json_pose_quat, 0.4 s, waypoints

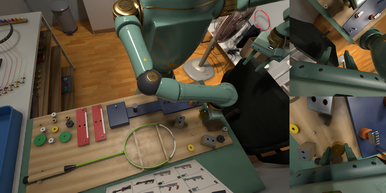R 493 41 77, 1 1 -100, -98 19 -1, 41. L 403 218 302, 0 1 -100, -87 -50 0, 42. Base. Camera 658 -339 733, -46 16 -87, 28 96 3
{"right": {"position": [0.493, 0.041, 0.077], "rotation": [0.006, -0.637, 0.771, -0.001], "gripper": 0.041}, "left": {"position": [0.403, 0.218, 0.302], "rotation": [0.004, -0.866, 0.499, 0.002], "gripper": 0.042}, "base": [0.000, 0.000, 0.000]}

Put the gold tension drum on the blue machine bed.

{"right": {"position": [0.436, -0.098, 0.103], "rotation": [-0.001, -0.637, 0.771, 0.001], "gripper": 0.031}, "left": {"position": [0.402, 0.218, 0.302]}}
